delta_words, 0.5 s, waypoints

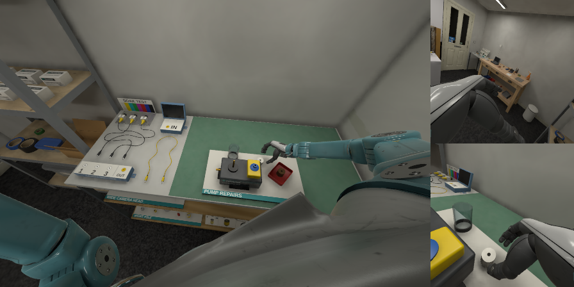R 267 689 474, -41 91 -6, -14 0 99, 52, tips 15 13 124, 21 80 126, 4 81 125. L -538 215 95, -68 48 54, 62 0 78, 96, tips 15 12 123, 21 -106 124, 4 -106 125. Base. Head -26 51. Camera 1572, 0 78 63, 100 0 0

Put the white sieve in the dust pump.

R left 8 down 8 away 2 ccw 2 open 1t500500500i500500500m500500500 L right 0 B500500500
